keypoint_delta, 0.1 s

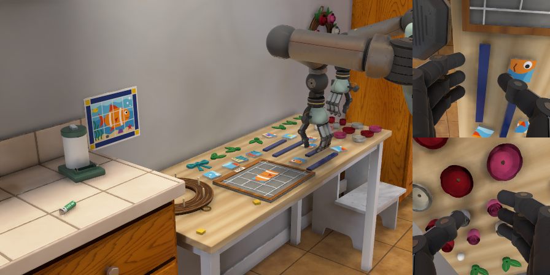R 574 585 2073, -1 100 0, -84 -1 -54, 39, tips 0 -29 145, 23 27 146, 0 27 146, -23 27 146. L 373 594 1658, 0 100 0, -74 0 67, 39, tips 0 29 145, 23 -27 146, 0 -27 146, -23 -27 146. Base. Camera 1410, -1 32 95, 100 3 0

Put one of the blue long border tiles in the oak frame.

R500500500503500502496500497t500499501i500501500m500501500r500501500 L506500502498500503504500496t500500500i500500500m500500500r500500500 B500500500
